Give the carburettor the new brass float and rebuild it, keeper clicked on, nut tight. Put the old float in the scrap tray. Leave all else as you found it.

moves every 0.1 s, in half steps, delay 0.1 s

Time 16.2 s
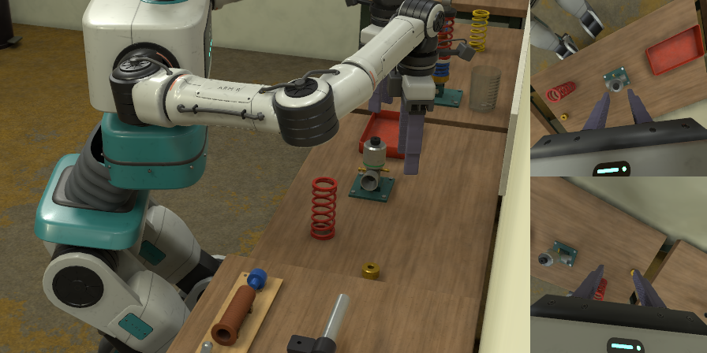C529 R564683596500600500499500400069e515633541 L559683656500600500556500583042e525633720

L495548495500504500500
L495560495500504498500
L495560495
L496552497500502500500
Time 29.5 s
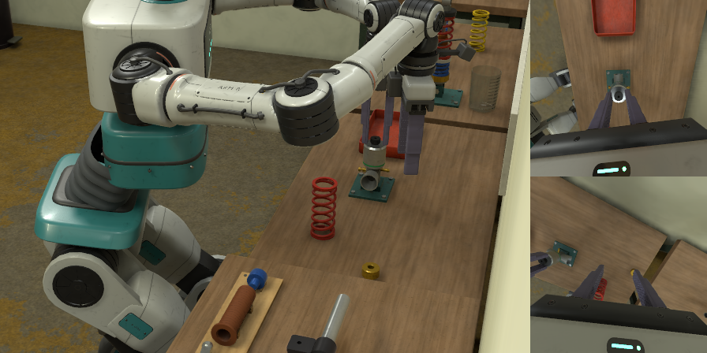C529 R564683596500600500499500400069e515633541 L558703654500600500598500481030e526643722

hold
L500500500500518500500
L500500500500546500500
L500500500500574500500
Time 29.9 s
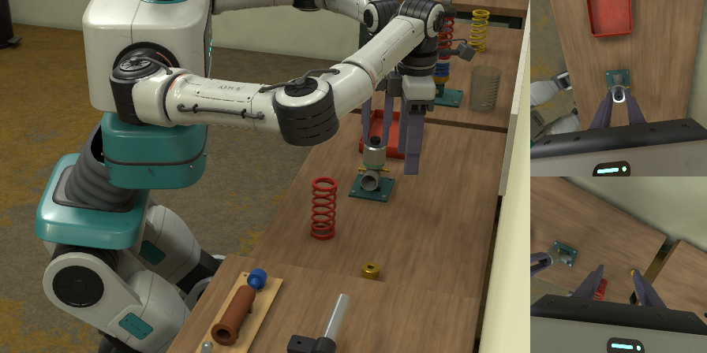C529 R564683596500600500499500400069e515633541 L558703654500600500597500476028e526643722

L500500500500596500500e500496500
L500500500500606500500
L500500500500608500500
L500500500500610500500
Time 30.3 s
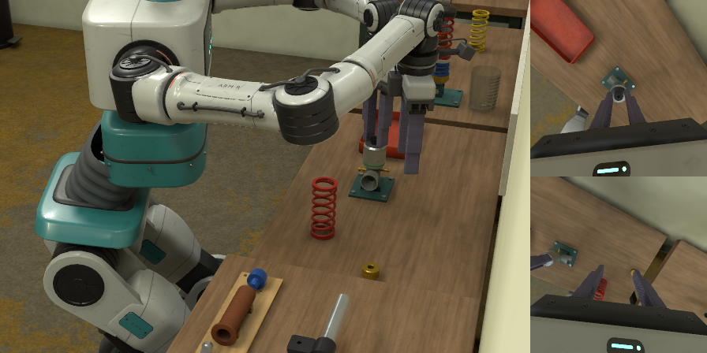C529 R564683596500600500499500400069e515633541 L558703654500600500561500421028e526643722

L500500500500610500500e502496498
L500500500502610500500
L500500500500610500500
L500500500500610500500
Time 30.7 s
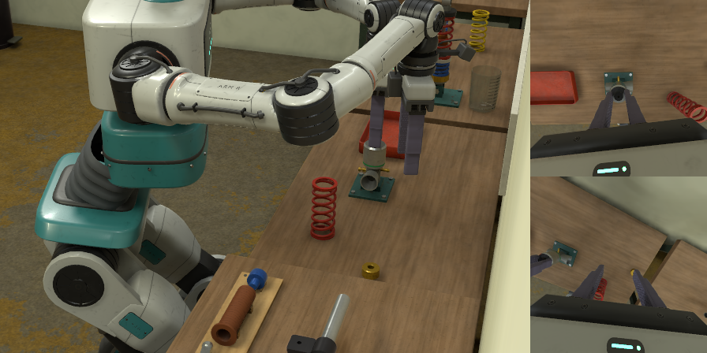C529 R564683596500600500499500400069e515633541 L558703654500600500472500404028e526643722

L500500500500610500500
Re498500500 L500500500500610500500e500494498
L500500500500608500500
L502498500500608500500
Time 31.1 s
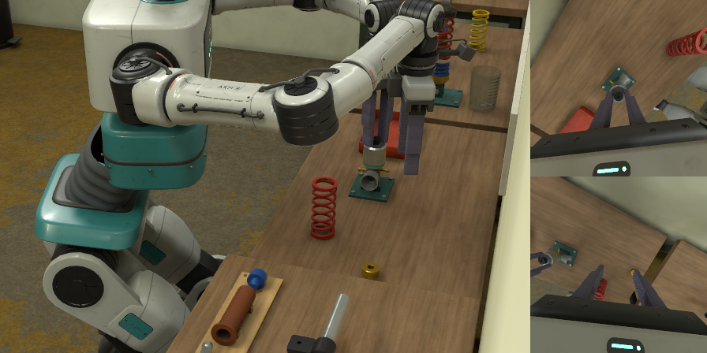C529 R564683596500600500499500400069e515633541 L558703654500600500410500457028e526643722

L500500500500610500500
L500502500500610498500e500494500
L500500500500610498500
L500498500500610500500
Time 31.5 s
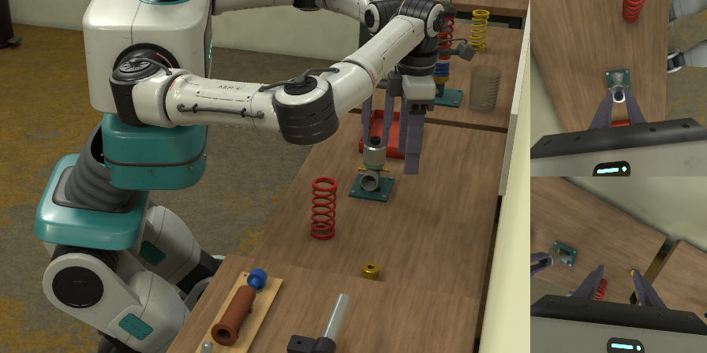C529 R564683596500600500500500400069e515633541 L558703654500600500407500537028e526643722

L500500500500610500500
L500500500500610500500
L500500500500608500500e500498500
Re502508500 L500500500500608500500
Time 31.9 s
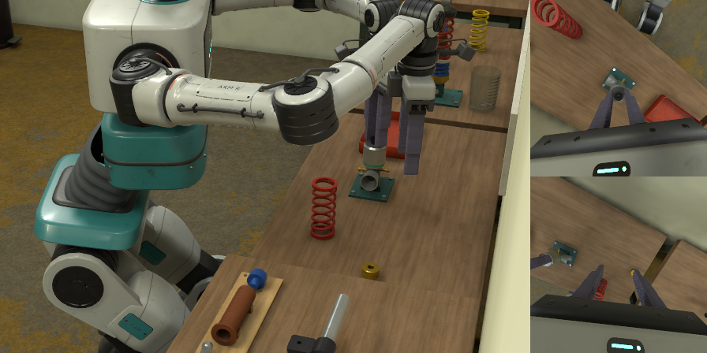C529 R564683596500600500499500400069e515633541 L558703654500600500466500594028e526643722

L500500500500610500500
L500500500500602500500
L500500500500588500500
Re500502500 L500500500500560500500e500494502
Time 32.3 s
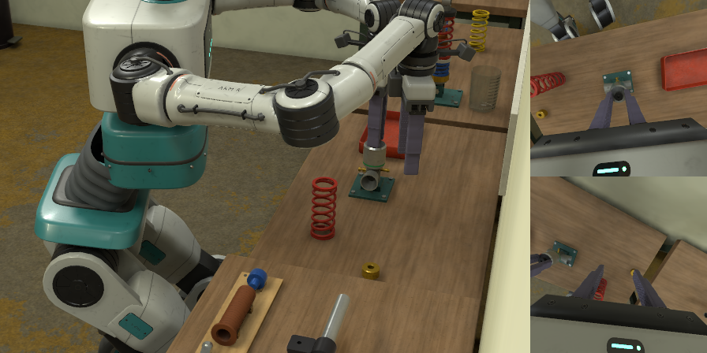C529 R564683595500600500499500400069e515634541 L558703654500600500542500591028e526643721

L500500500500526500500
hold
hold
L500500500500500500486
hold
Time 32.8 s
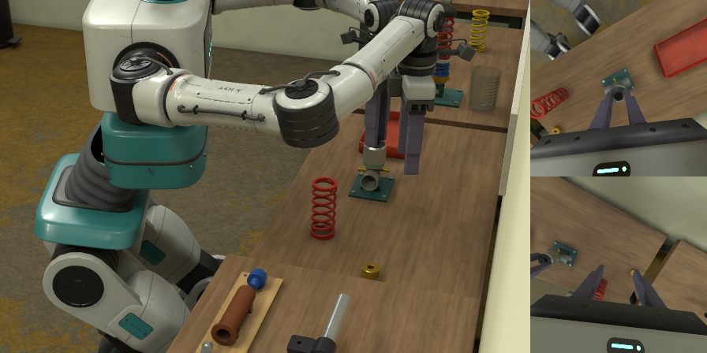C529 R564683596500600500499500400069e515634541 L558703654500600500559500581028e526642722

hold
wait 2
L500500500500500500493
L500500500500484500504
L500500500500454500500
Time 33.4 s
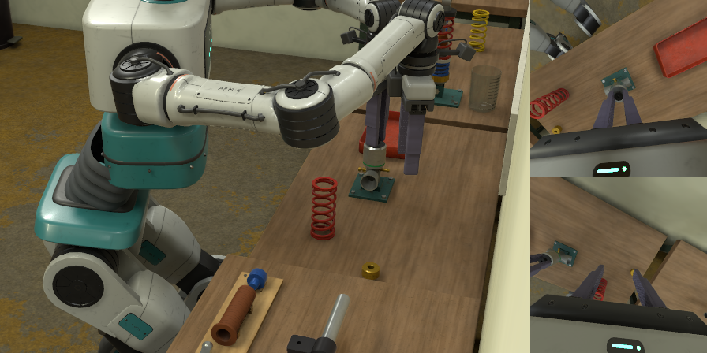C529 R564683596500600500499500400069e515634541 L558703654500600500559500581020e526642722

L500500500500424500500
L500500500500404500500
L500500500500394500500e498498502
L500500500500390500500
